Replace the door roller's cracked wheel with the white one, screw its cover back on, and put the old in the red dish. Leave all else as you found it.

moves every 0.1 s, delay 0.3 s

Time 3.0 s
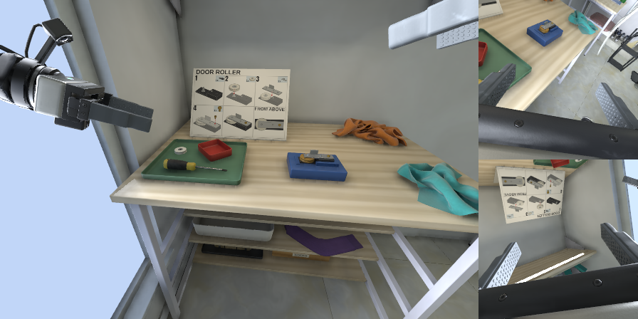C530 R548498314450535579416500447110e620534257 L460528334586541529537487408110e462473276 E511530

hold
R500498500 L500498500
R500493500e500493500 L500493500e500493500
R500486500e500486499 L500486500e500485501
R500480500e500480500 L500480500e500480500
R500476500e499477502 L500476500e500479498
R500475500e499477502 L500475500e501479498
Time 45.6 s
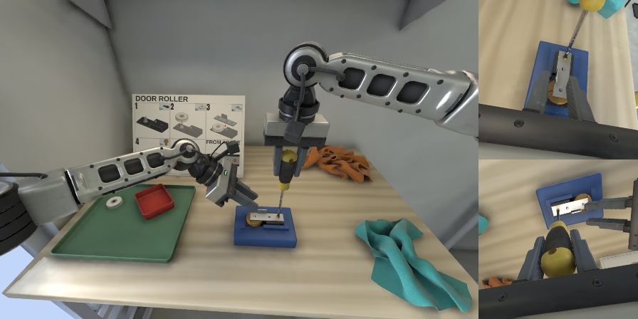C534 R524568335500600500401500484033e589525306 L509595339577564496494500400024e418551290 E491534

R500504501500443499500
R500504501500444500500
R500504501500444500500
R500504500500443500500
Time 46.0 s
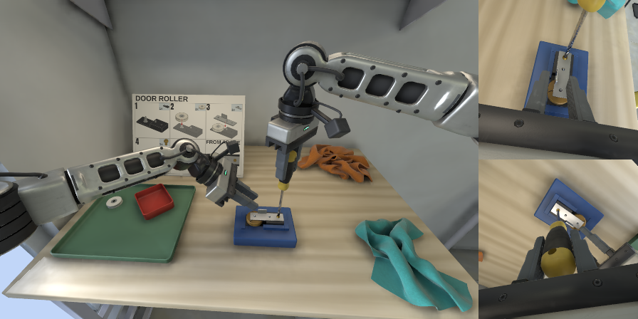C534 R524568335500600500437500422033e589526306 L509595339577564496494500400024e418551290 E491534

R500504500500443500500
R500504500500443500500
R499504500500443500500e500500500
R499504500500443500500
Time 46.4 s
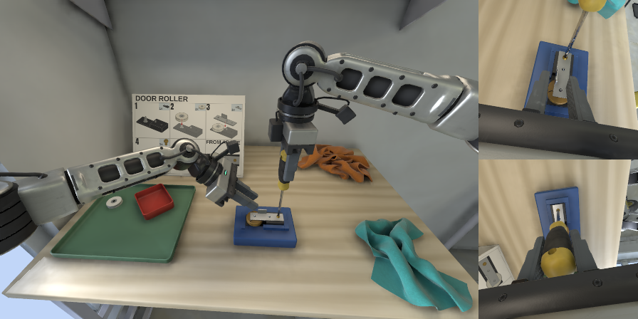C534 R524567335500600500526500403033e589528307 L509595339577564496494500400024e418551290 E491534

R500504500500443500500
R500504500499447500500
R500504500499466500500
hold
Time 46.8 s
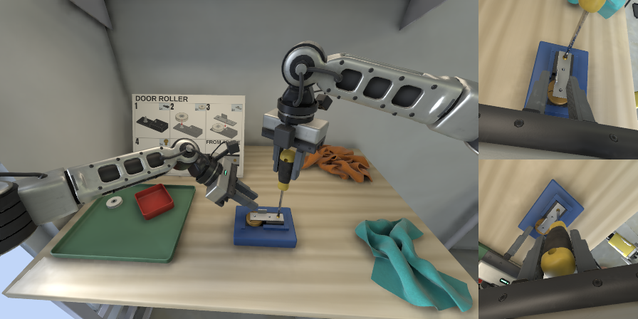C534 R524568335501600500584500445033e589528307 L509595339577564496494500400024e418551290 E491534

R500504500500497500500
hold
hold
R500500500
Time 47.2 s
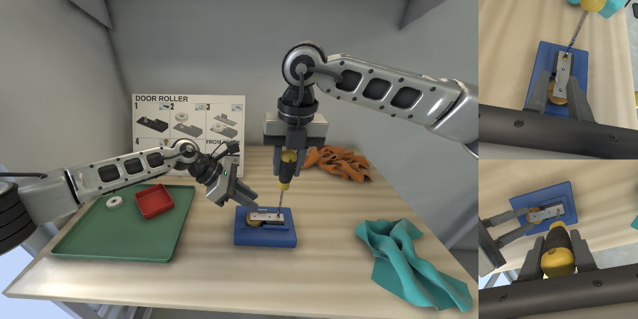C534 R524567335500600500600500493033e589529307 L509595339577564496494500400024e418551290 E491534

R500496500500503500500
R500495500500522500500
R500497501500544500500
R500499501500554500500
R500499500500555500500
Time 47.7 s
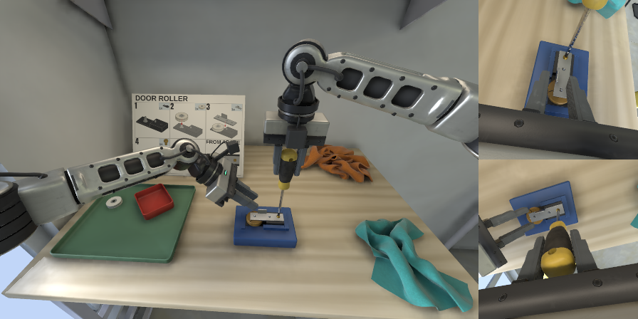C534 R524566335501600500598499479033e588528307 L509595339577564496494500400024e418551290 E491534

R500499500500555501500e501495499
R500500500500555501500
R500500500500555500500
R500500500500556500500
